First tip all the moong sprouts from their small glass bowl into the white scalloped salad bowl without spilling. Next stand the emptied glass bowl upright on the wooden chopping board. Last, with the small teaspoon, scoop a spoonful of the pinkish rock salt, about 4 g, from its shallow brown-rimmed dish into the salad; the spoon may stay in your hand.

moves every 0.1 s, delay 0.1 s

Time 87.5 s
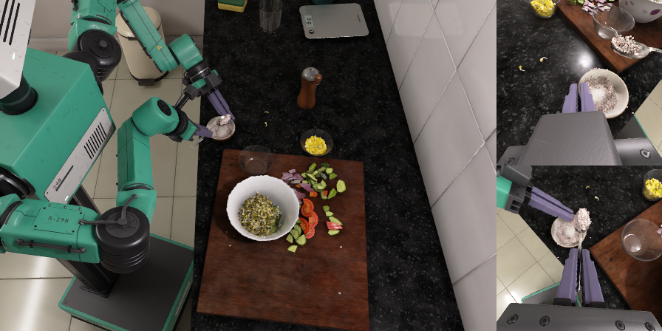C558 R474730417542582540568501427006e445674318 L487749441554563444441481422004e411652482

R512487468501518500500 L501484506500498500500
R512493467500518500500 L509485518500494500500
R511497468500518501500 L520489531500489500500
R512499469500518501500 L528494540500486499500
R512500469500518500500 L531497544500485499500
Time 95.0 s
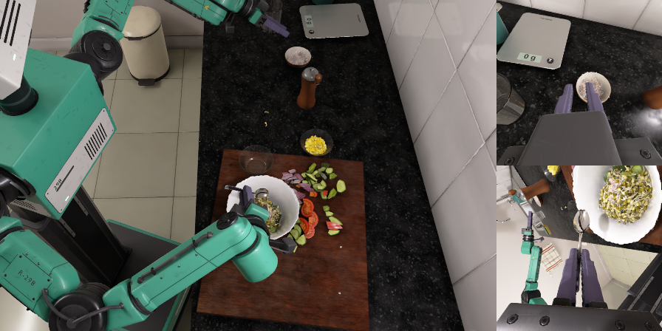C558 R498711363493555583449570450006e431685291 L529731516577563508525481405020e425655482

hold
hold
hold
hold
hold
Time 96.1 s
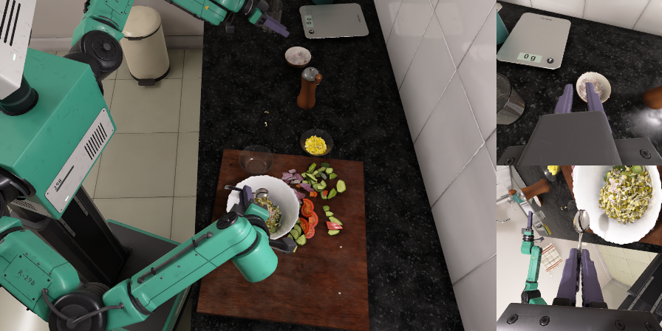C558 R498711363493555583449570450006e431685291 L529731516577563508525481405020e425655482

done
